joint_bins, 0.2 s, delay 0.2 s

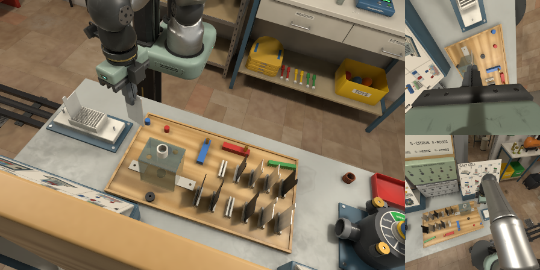R joints 49 26 -54 94 27 72 86, 61 -503 270, 8 -1 -100, 27 96 1, 1. Torso joints 576. Base. Camera 296 -895 757, -7 59 -81, 95 28 13

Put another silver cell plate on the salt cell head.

136 130 114 136 135 124 155 0 128 128 128 128
